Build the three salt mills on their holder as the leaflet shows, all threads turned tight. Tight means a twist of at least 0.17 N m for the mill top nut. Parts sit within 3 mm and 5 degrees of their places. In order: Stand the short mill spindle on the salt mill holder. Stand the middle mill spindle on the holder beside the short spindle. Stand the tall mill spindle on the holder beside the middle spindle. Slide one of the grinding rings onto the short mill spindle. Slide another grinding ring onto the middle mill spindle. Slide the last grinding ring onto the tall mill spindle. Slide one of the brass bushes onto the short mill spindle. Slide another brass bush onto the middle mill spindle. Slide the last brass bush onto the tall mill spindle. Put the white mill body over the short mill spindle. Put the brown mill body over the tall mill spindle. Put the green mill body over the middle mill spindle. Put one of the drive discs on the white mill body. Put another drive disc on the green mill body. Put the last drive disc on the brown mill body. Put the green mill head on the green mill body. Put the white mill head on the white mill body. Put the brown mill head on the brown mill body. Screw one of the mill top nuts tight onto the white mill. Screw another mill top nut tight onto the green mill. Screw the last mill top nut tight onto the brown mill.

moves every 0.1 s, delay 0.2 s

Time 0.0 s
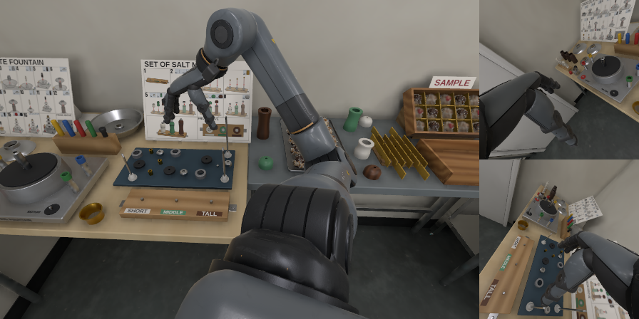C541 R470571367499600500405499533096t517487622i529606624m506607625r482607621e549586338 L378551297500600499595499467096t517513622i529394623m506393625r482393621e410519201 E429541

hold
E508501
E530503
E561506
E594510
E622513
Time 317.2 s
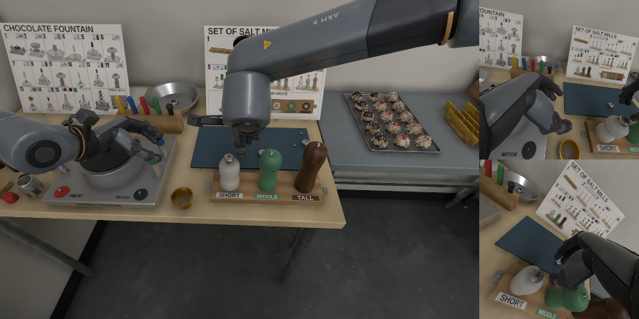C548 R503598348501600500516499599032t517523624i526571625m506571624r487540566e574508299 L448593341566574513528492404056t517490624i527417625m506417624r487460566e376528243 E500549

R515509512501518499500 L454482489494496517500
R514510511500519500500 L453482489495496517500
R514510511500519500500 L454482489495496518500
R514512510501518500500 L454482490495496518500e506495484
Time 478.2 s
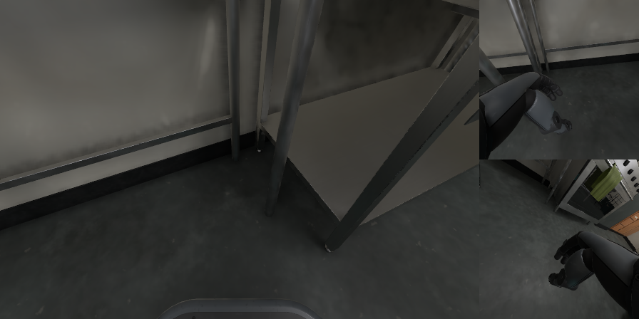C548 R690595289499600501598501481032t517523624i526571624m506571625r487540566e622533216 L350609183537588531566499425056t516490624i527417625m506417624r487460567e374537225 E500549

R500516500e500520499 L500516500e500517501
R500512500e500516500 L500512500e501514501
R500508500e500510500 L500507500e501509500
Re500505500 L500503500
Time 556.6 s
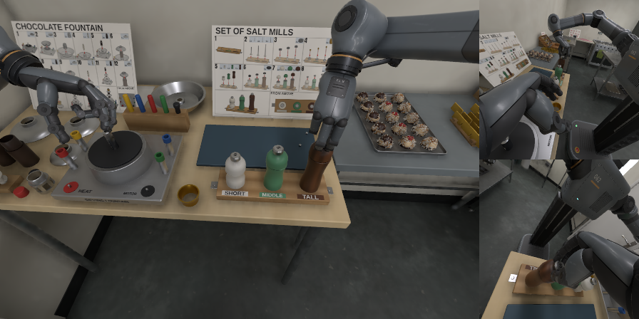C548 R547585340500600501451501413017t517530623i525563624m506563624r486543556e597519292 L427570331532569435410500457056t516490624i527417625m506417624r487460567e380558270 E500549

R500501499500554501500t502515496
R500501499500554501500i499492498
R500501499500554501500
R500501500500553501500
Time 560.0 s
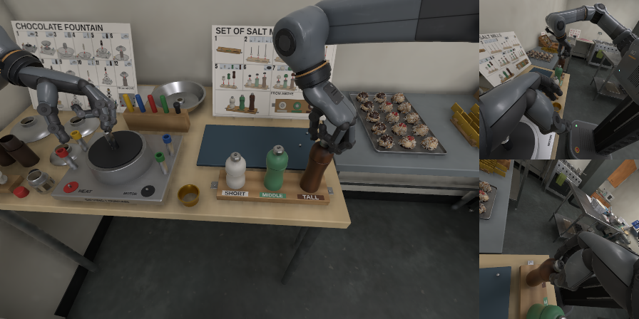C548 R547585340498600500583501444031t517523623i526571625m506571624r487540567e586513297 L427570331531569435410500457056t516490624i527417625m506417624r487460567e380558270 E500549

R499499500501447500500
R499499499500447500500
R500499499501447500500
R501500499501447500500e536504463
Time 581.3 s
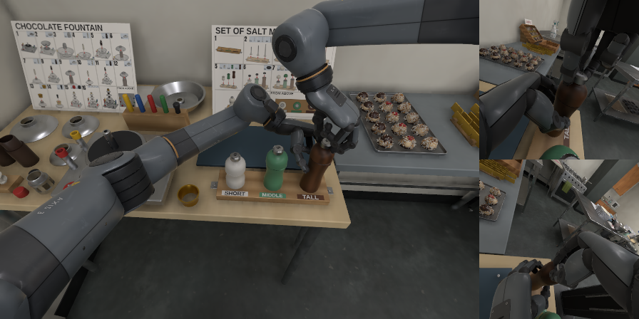C548 R548586339501600500583500445017t519529623i525558623m506566625r487541558e587513296 L548607340530561426407500462038t516483624i526427624m506430623r486457556e449578306 E500549

R499499499500460500500t497494500r500499506
R500499499500460500500t498497500r500500505
R499499499501464500500t499500500r500500503e515492483
R499500499501479500500r500500502
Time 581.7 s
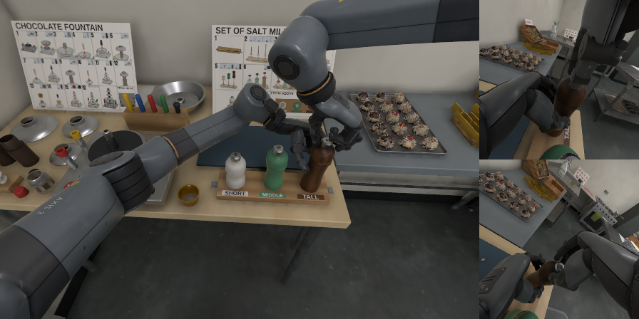C548 R548586339500600500600500495030t518523623i526569624m506570625r487540563e590509292 L548607340530561427407500462038t516482624i526426624m506430624r486457556e449578306 E500549

R500499499500493500500 Lt501484497m500503498
R500500500
hold
Rr500500501
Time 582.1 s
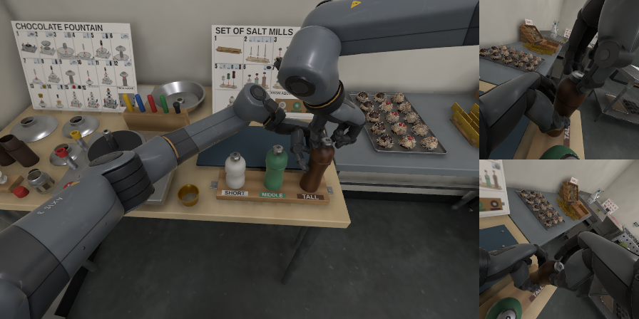C548 R548585339500600501596499529031t517523623i526570625m506571625r487540566e594507288 L548607341530561427407500462038t516482624i526426624m506430624r486457556e449578306 E500549

Rt500503500i500496500m500496500 Lt502482497i499509499m500505499
R500500500t500508500i500495500m500490500
Rt500510500i500495500m500495500
Rt500498500i500495500m500495500
Ri500495500m500499500 Lt501484497m500504499
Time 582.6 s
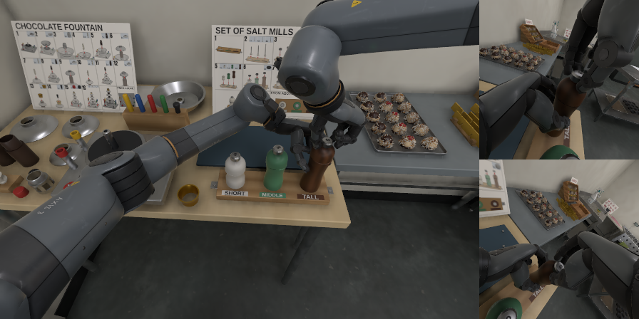C548 R548585339500600501596499529025t517525623i525567625m506567625r487540567e594507288 L548607340530561426407500462038t516482624i526426625m506429623r486457556e449578306 E500549

R501501500500501500500t501507498i500497499m500496498r500500499 Lt501485497
Rr500500498 Li500508498m500503499
Lt502486498
R500500500500505500500m500496499r500500498
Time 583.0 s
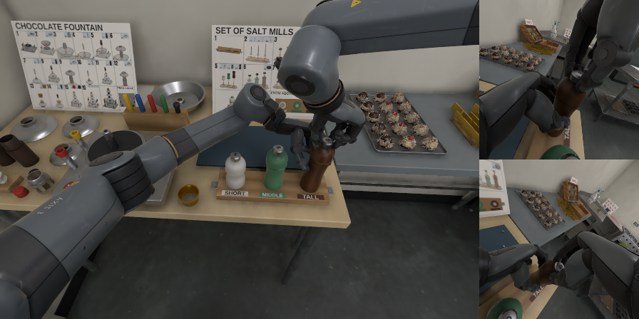C548 R548586339500600501596499528021t517525623i525562625m506563625r487540567e593507288 L548607340530561427407500462038t516482624i526426625m506429624r486457556e449578306 E500549

R501500500500518500500t501509499i500498500m500495499r500501498 Lt501485498m500504499
R501500500500529500500t501509498i500497499r500501498 Lt501484497i499509498
R501501500500535500500t501511498i500497499m500494498r500501498 Lt501483497
R501501500500532500500t502513497i500496499m500493498r500500498
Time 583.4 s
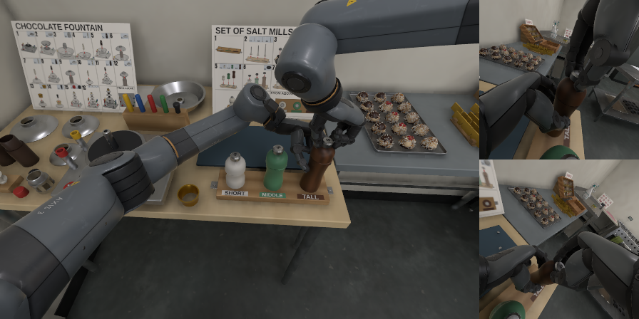C548 R548585339500600501599499516019t516528623i525562624m506563624r487540564e592508290 L548607341530561427407500462038t516482624i526426625m506429624r486457556e449578306 E500549

R501501500500518500500t503514497r500500498 Lt502484497
Rt505515496i500496499m500492497
Rt506516496i500496499r500501499
Ri500495499m500491497r500501499
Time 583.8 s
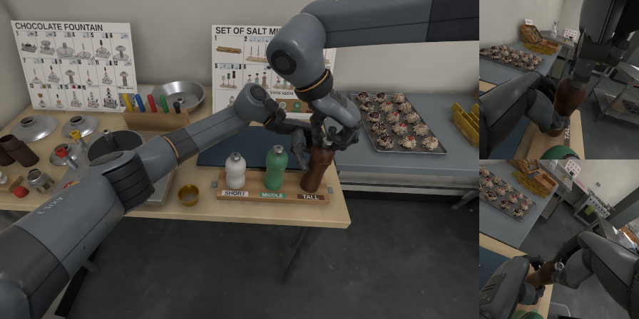C548 R548585339501600500597499476018t514528623i525561624m506563624r487541562e588511294 L548607340530561426407500462038t516482624i526426625m506429624r486457556e449578306 E500549

Rt504511497i500497499m500494498r500500499
Rt501503500i500499500m500499500r500499500
R501501500t500499500i500501500m500501500r500499501
Rt500499500i500502500m500502500
R501501500500496501500t500498500i500503500m500503500
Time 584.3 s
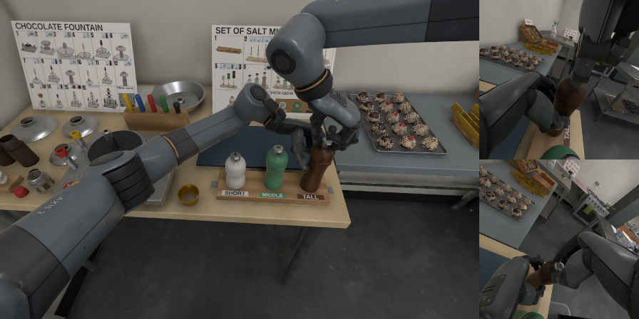C548 R548585339501600500597499475019t514527624i525561624m506563624r487541560e588511294 L548607340530561426407500462038t516482624i526426624m506429624r486457556e449578306 E500549

R500500499500482501500t500498500i500503500m500503500e505493493
R500499499501470500500t501496500i501506500m500506500r500500501
R500499499501465500500t502497500r500500503
R499499499500468500500i500505501m500503500r500500504
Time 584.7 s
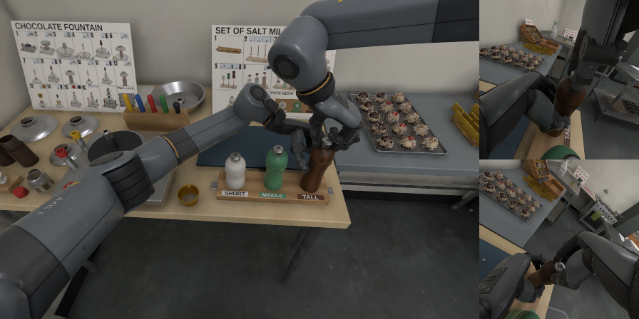C548 R548586339500600500600500493025t514525624i525564624m506567624r487541561e589510293 L548607340530561426407500462038t516482624i526426624m506429624r486457556e449579306 E500549

R500499499500482500500t502500500r500500504
hold
R500500500500499500500
hold
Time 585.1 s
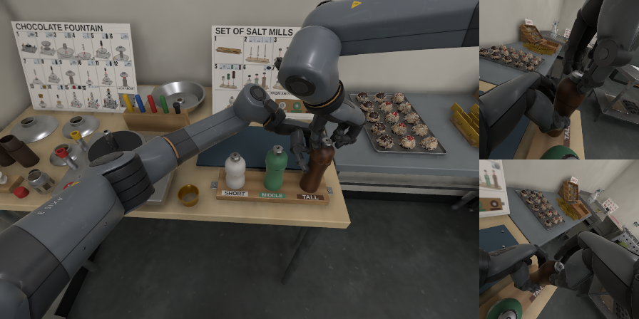C548 R548586339500600501596500529032t516522624i526570625m506571624r487541566e594508288 L548607340530561427407500462038t516482624i526426624m506429624r486457556e449579306 E500549

hold
R500500500500501500500t501497500i500503500m500503500 Lt501489498i500506499m500503499
R500500500t501491500i501509500m500509500 Lt500497500i500501500m500501500
Rt500486500i501514500m500514500 Lt500501500i500499500m500499500
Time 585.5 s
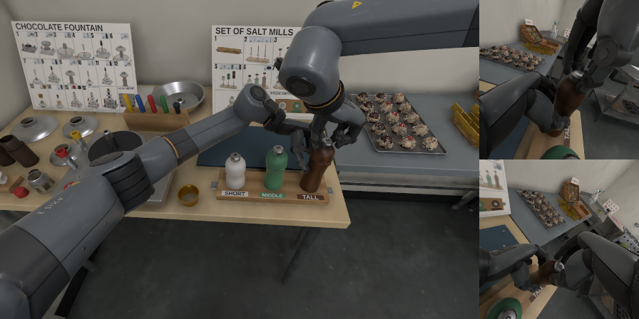C548 R548586339500600501596500529032t516523624i526570625m506571624r487541566e594508288 L548607340530561427407500462038t516482624i526426624m506429624r486457556e449578306 E500549

Lt500501500i500498500m500498500
Lt500501500i500498500m500497500
Lt500502500i500497500m500497500
Lt501506500i501493500m500492500r500501502
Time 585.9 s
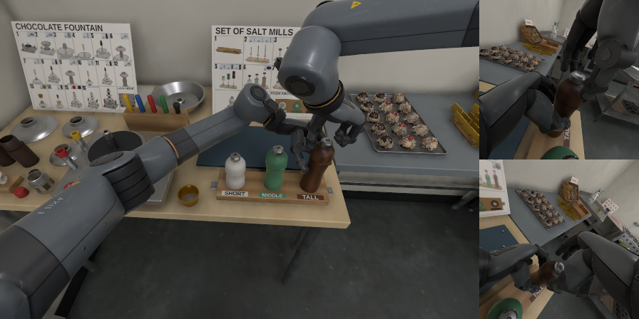C548 R548586339500600501596500529058t516510624i527584625m506584624r487541566e594508288 L548607340530561427407501462042t516485624i526425625m506428624r486457556e449578306 E500549

Lt501507500m500491501r500502506
L500500500t501503500r500503507
Lr500502506
Lr500500505
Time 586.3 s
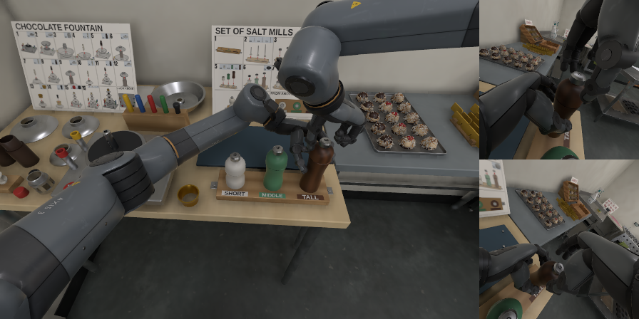C548 R548586339500600501596500529060t516509624i527585625m506585624r487541566e594508288 L548607340530561427407501462055t517491624i527418625m506419624r487459560e449578306 E500549

Lt500499500m500499500
R500496500
R500488500500498500500 Lr500500501
R500480499500496500500 L498498503
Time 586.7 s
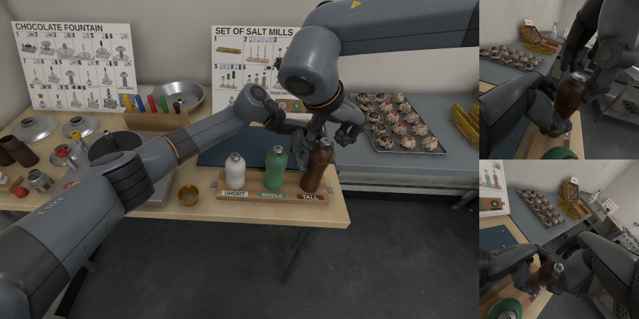C548 R548586339500600501596500529060t516509624i527585625m506585624r487541566e594508288 L548607340530561427407501462056t517490624i527417625m506417625r487460566e449578306 E500549

R502474499500493500500 L494495512
R505471499500491500500 L490493522
R509471500500488500500e513492478 L486491527
R511470500500485500500 L480489528
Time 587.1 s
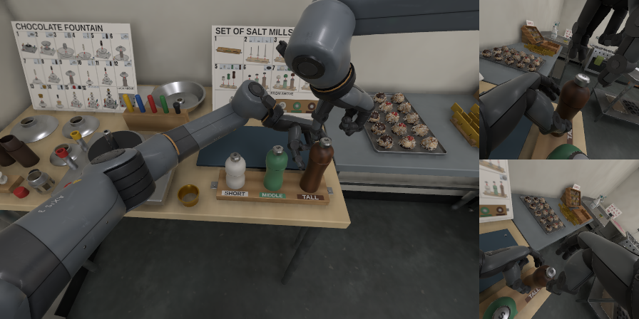C548 R549576339500600501593500536060t516509624i527585625m506585624r487541566e596506284 L546605344531561426407501462056t517490624i527417625m506417625r487460567e450577306 E500549

R512470499500484500500 L471485525
R511472499500486500500 L461483520
R508478499500488500500 L453485511
R505485500500492499500 L448489502
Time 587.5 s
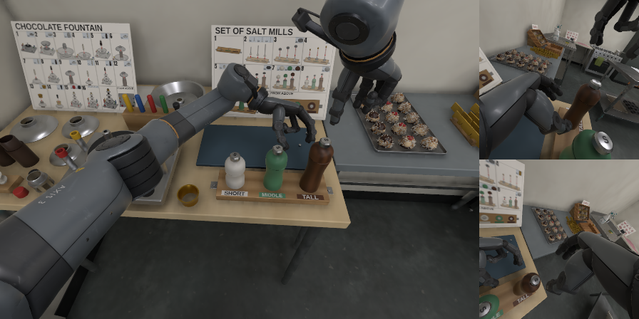C548 R553563339500600501583500556060t516509624i527585625m506585624r487541566e603504274 L535600356531561427408501462056t517490624i527417625m506417625r487460567e454571308 E500549

R502492500500496499500 L446490495501500501500e448507494
L446488491
L448486488501500500500
R500500500 L450486485501499500500
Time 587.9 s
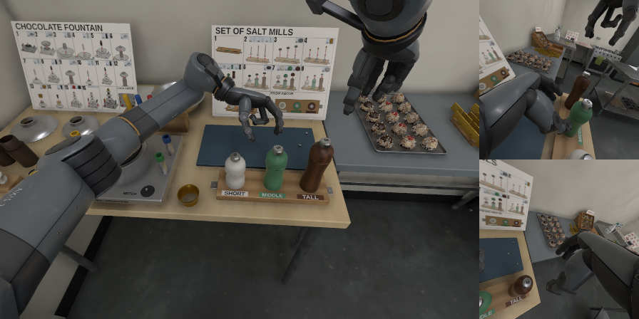C548 R556558339500600501577499564060t516509624i527585625m506585624r487541566e607505268 L513595356530562428408501462056t517490624i527417624m506417625r487460567e436571308 E500549

L450486484501499501500
L450485484
L450485485501500501500
L450485485
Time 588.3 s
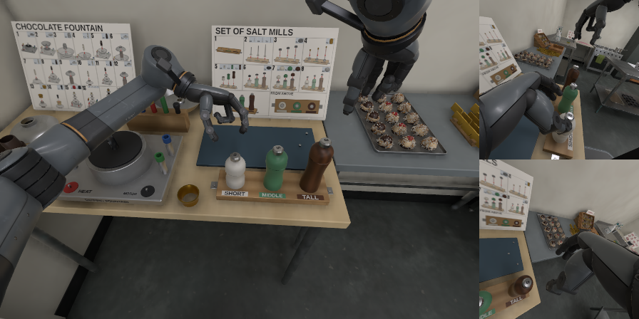C548 R555558339500600501577499564060t516509624i527585625m506585624r487541566e607505269 L491589350531564429408501460056t517490624i527417625m506417625r487460567e414572301 E500549

L450486484501500500500
L450486484501500500500
L450486484501500501500
L450485484
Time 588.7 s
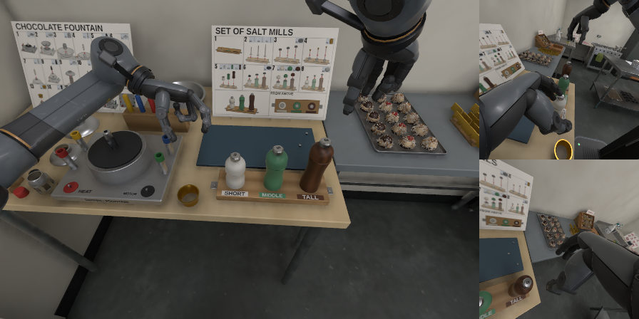C548 R555558339500600501577499564060t516509624i527585625m506585624r487541566e607505269 L469583343531566431409501459056t517490624i527417625m506417625r487460567e398569291 E500549

L450485485501500501500e479491477
L450485485
L450486484501500501500
L452486485
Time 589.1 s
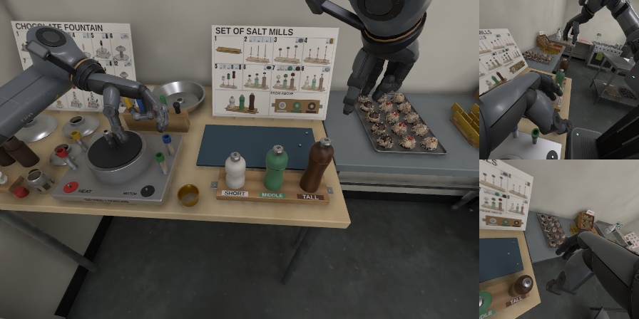C548 R555558339500600501577499564060t516509624i527585625m506585624r487541566e607505269 L447576337531567433409501458056t517490624i527417625m506417625r487460567e387564280 E500549

L460489488500500500500
L471492492500500500500
L486496496
hold
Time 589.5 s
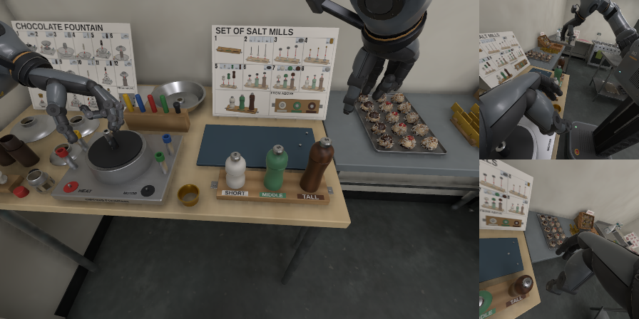C548 R555558339500600501577499564060t516509624i527585625m506585624r487541566e607505269 L429571331531568434409501458056t517490624i527417625m506417625r487460567e381559271 E500549

hold
hold
hold
hold
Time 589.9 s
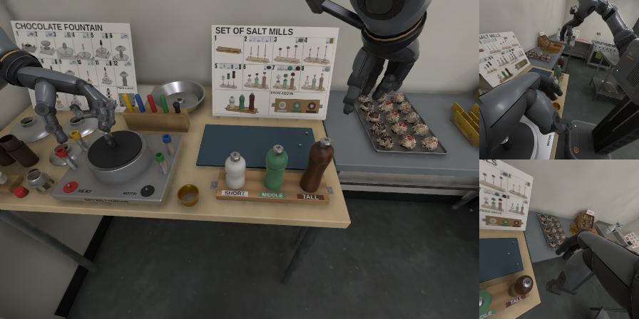C548 R555558339500600501577499564060t516509624i527585625m506585624r487541566e607505269 L427570330531568434409501458056t517490624i527417624m506417625r487460567e380558269 E500549

hold
hold
hold
hold
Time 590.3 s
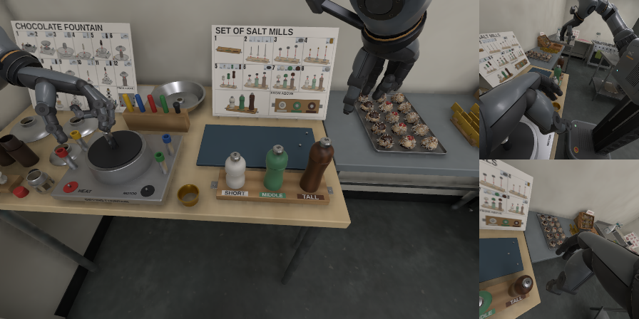C548 R555558339500600501577499564060t516509624i527585625m506585624r487541566e607505269 L427570330531568434409501458056t517490624i527417625m506417625r487460567e380558270 E500549

hold
hold
hold
hold
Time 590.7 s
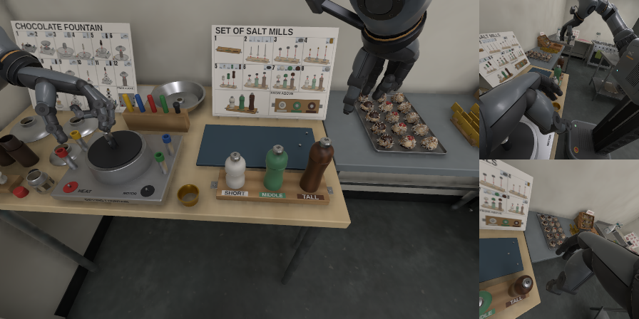C548 R555558339500600501577499564060t516509624i527585625m506585624r487541566e607505269 L427570330531568434409501458056t517490624i527417625m506417625r487460567e380558270 E500549

done
